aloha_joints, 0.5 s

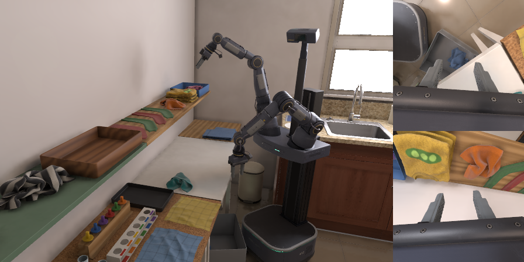R joints -36 17 -61 44 -11 86 2, 491 -445 1439, 46 -34 -82, 49 87 -8, 50. L joints -8 60 3 83 -32 45 -56, 534 96 872, -1 0 -100, 100 0 -1, 55. Torso joints 593. Base. Camera 1532 1277 1670, -49 -81 -33, -86 51 1
[-0.145, 1.050, 0.045, 1.449, -0.559, 0.791, -0.971, 0.50, -0.636, 0.296, -1.063, 0.763, -0.188, 1.498, 0.028, 0.46, 0.593, 0.000, 0.000, 0.000]

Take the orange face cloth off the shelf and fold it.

[-0.146, 1.047, 0.045, 1.453, -0.558, 0.791, -0.970, 0.50, -0.447, 0.526, -1.005, 0.825, 0.084, 1.436, 0.088, 0.46, 0.592, 0.000, 0.000, 0.000]
